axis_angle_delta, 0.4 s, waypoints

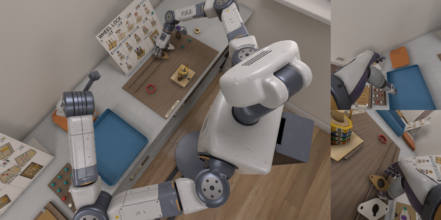R 513 -455 890, 8 -1 -100, 26 96 1, 63, tips 15 8 124, 21 86 125, 4 86 125, -13 86 122, -27 86 110. L 586 145 1243, 0 0 -100, -100 0 0, 96, tips 15 12 123, 21 -106 124, 4 -106 125, -13 -107 122, -28 -104 102. Base. Camera 185 232 1880, 15 -30 -94, -93 -37 -3

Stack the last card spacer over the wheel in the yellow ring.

right position: 0.3 0.0 -2.8; rotation: 0.16 0.41 0.90 0.1; gripper: 6.0; thumb: 0.0 0.2 0.0; index: 0.0 -0.2 0.0; middle: 0.0 -0.1 0.0; ring: 0.0 -0.1 0.0; little: 0.0 0.1 -0.1
left position: 0.1 0.0 0.0
base: 0.0 0.0 0.0
